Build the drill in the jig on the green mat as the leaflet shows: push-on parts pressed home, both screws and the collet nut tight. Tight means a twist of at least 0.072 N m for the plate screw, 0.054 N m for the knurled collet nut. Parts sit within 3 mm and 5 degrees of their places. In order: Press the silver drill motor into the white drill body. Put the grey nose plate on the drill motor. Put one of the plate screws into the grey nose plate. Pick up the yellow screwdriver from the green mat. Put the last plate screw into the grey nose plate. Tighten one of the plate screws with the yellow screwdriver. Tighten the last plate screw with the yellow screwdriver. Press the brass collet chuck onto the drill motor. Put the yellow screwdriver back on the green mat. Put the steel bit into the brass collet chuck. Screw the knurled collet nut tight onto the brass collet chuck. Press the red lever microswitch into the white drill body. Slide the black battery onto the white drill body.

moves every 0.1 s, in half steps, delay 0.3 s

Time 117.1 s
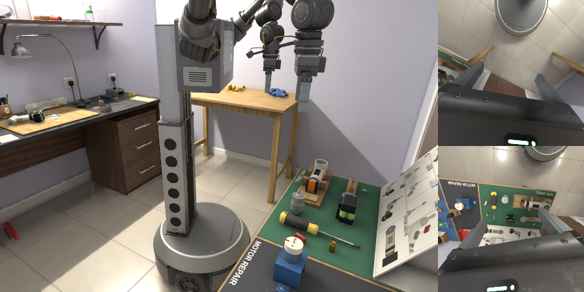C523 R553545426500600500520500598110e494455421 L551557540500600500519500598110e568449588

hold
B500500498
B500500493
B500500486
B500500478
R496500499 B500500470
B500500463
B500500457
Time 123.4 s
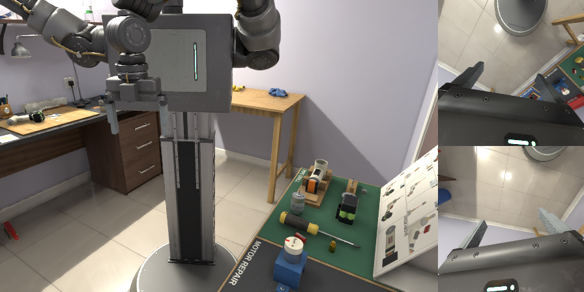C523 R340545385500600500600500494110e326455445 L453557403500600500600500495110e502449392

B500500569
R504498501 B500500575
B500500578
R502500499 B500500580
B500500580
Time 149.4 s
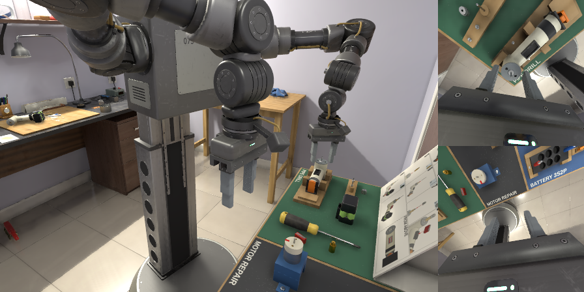C523 R509573361500600500435500424055e458481336 L589603463500600500400500500051e619503506

R584550553500492500500 L567504451502410501500
R586552555501492498500 L573530447500404500500
R584552555501492498500 L568552449500408500500
R584550555501492498500 L559558457501420498500
R584552555498492499500 L540558472501446498500
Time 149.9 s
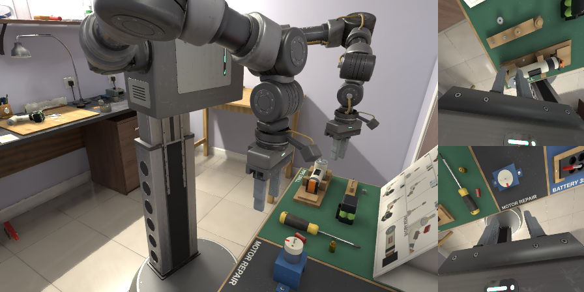C523 R527584372499600500440500420055e478488342 L601598454499600500414500449022e618498505

R580556552498492499500 L519552485499474498500
R579556551501492498500e570542565 L506534495498492499500
R577556550501492498500
R564546543501492498500 L500500500500500500500
R550538534
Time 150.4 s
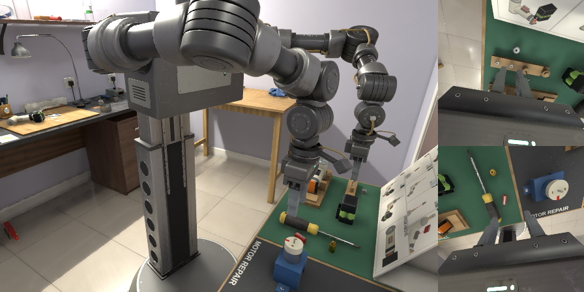C523 R548597386499600500446500416055e499499356 L612612447500600500449500414022e618509498

R528522517
R511508505
hold
hold
hold
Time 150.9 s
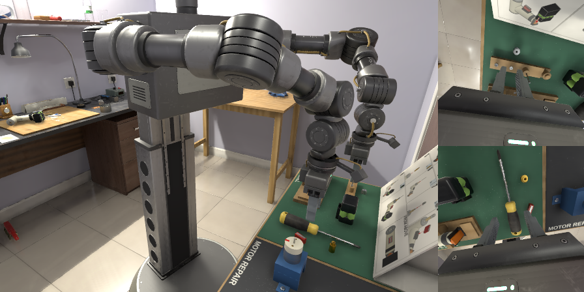C523 R561607394500600501450500414055e512508371 L612612447500600500449500414022e618510498

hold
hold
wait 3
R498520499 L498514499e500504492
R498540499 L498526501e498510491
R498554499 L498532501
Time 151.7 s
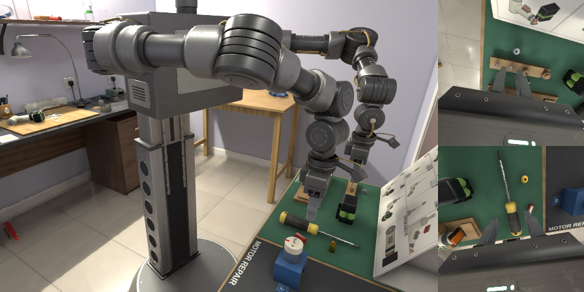C523 R561607394500600500450501414055e512508371 L612612447500600500449500414022e618510498

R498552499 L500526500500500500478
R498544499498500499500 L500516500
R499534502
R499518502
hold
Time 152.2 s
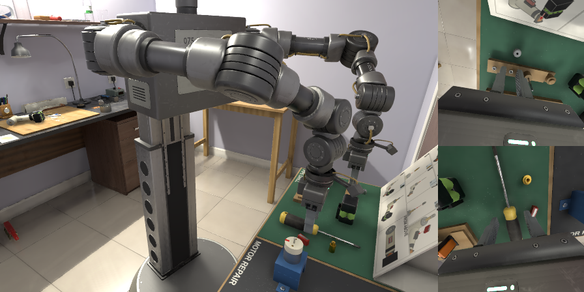C523 R560616394500600501450501414055e512515372 L612618447500600500449500414022e618513496

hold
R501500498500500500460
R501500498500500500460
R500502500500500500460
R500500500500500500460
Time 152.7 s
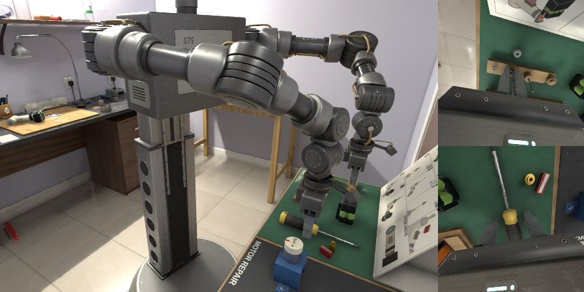C523 R560620394500600500449500414055e513518373 L612618447500600500449500414008e618513496

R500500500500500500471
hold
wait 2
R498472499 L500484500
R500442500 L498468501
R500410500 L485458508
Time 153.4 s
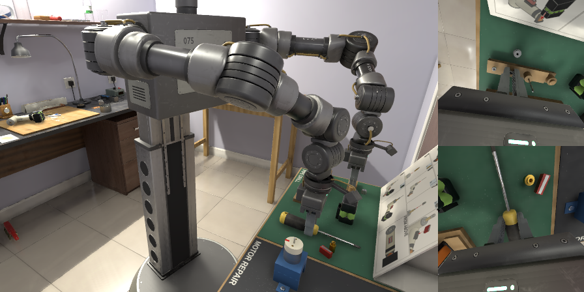C523 R560621394500600500449500414027e513518373 L612618447500600500449500414008e618513496

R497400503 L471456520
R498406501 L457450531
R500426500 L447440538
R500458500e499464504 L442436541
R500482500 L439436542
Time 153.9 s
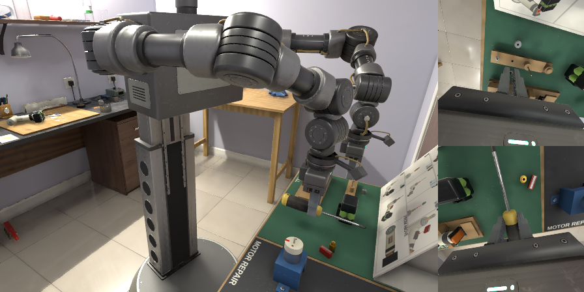C523 R560603394501600500449500414027e511508370 L608610449500600500449500414008e618509499

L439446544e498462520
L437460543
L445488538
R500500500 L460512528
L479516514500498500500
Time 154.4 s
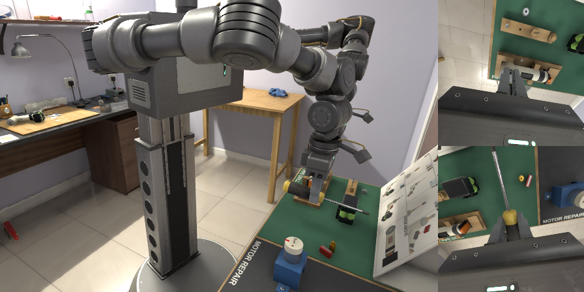C523 R560596394500600500449500414027e510500370 L595596458500600500449500414008e619500507

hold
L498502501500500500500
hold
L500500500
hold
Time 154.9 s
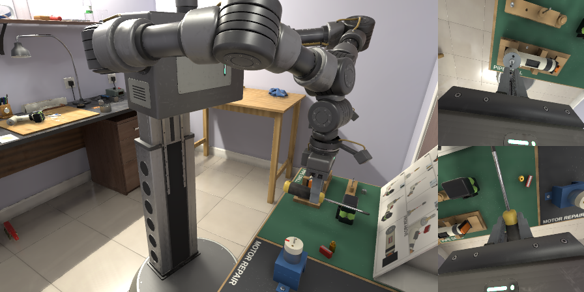C523 R560596394500600500449500414027e510500370 L586596464500600500450500414008e619500507

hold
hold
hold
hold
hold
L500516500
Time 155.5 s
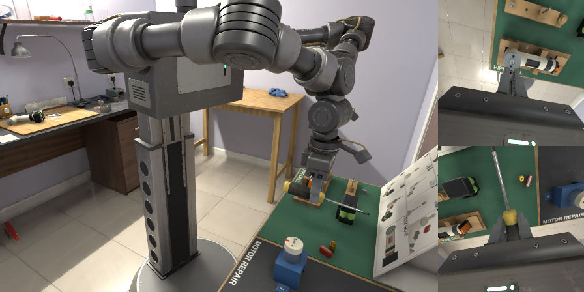C523 R560596394500600500449500414027e510500370 L586596464500600500449500414008e619500507

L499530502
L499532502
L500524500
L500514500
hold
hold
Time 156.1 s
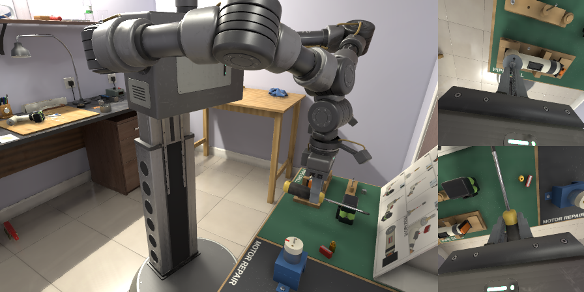C523 R560596394500600500449500414027e510500370 L586601464500600500449500414008e619504507

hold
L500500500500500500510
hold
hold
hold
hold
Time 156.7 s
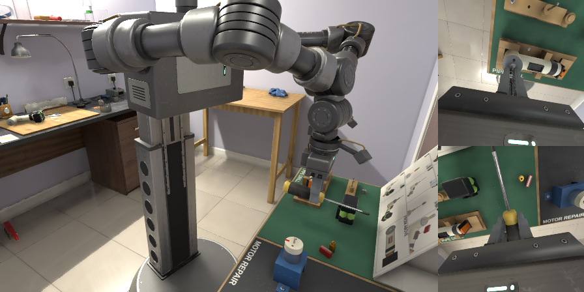C523 R560596394500600500449500414027e510500370 L586602464500600500449500414008e619505507

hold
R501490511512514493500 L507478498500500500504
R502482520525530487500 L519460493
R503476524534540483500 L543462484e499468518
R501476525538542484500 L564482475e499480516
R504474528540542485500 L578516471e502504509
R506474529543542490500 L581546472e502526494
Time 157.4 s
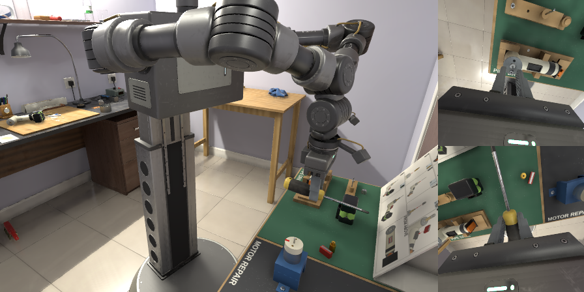C523 R561594396505600507442509419027e507501365 L588599464500600500449500414022e619502508

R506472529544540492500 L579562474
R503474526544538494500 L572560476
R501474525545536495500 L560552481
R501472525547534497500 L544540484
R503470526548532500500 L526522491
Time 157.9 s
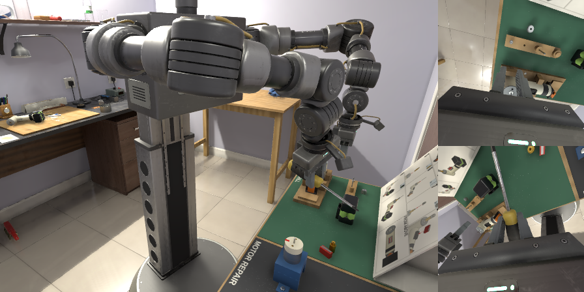C523 R562587403523591536420538453027e493510350 L606604457500600500449500414022e619504508

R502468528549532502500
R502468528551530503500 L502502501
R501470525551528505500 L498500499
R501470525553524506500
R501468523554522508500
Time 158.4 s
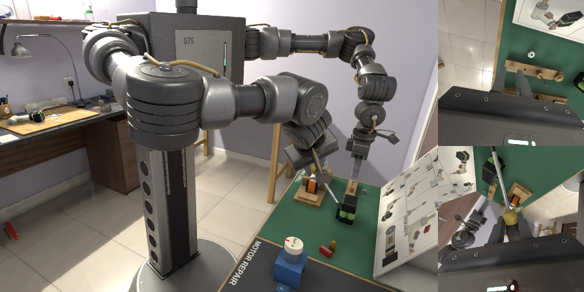C523 R562581409537573557413549493027e480524342 L616612454500600500449500414022e619510505

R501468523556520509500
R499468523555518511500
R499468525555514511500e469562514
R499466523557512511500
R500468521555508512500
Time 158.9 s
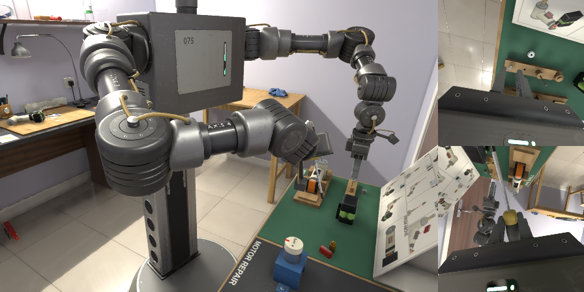C523 R563573416549542576414535536027e469541341 L616612454500600500449500414022e619510505

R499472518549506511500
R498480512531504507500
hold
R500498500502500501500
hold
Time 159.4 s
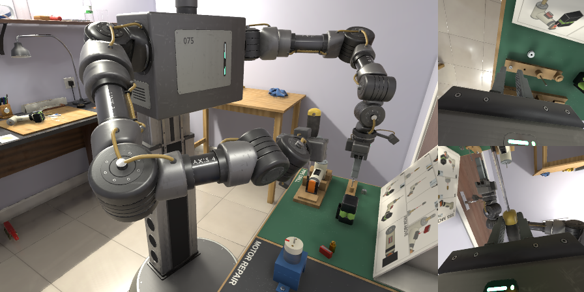C523 R563565421554510584416504554027e463557346 L616612454500600500449500414022e619510505

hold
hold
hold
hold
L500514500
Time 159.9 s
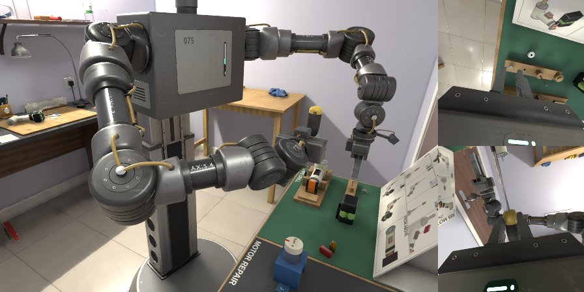C523 R563564422555506584416500555027e462559347 L616612454500600500449500414022e619510505

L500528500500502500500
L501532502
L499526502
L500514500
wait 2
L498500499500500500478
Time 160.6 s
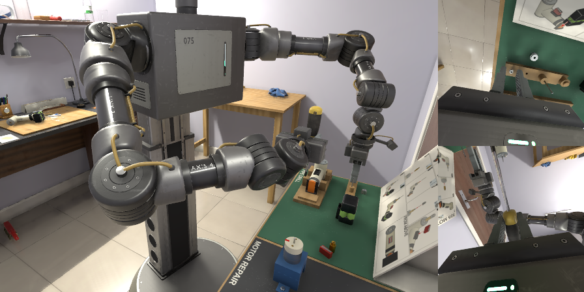C523 R563564422555506584416500555027e462559347 L616618454500600500449500414022e619513504

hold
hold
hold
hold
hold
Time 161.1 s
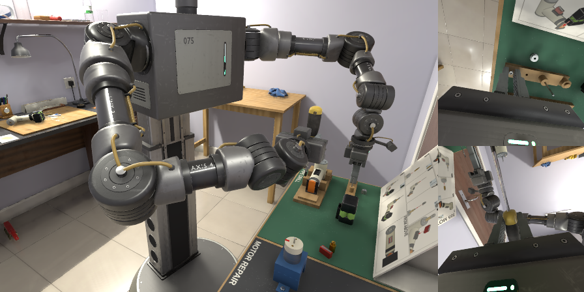C523 R563564422555506584416500555027e462559347 L616618454500600500449500414012e619514504

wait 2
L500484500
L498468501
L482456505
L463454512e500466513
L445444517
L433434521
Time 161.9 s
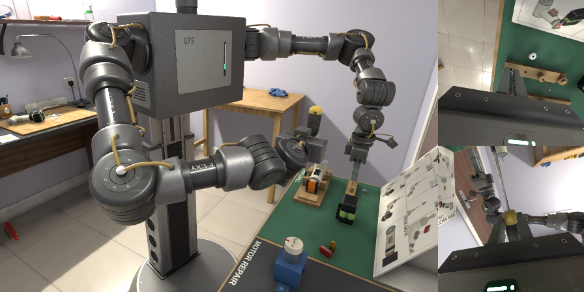C523 R563564421554506584416500555027e462559347 L616614454500600500449500414008e619512505

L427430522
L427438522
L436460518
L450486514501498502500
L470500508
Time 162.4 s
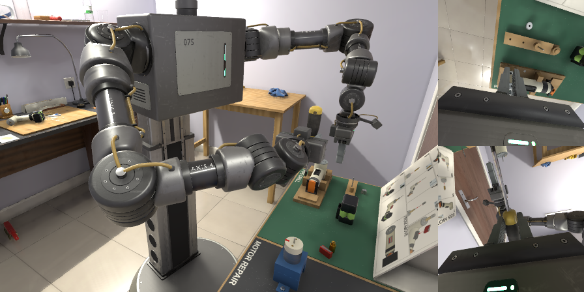C523 R563564422554506584416500555027e462559347 L601599459501600500449500414008e619503509

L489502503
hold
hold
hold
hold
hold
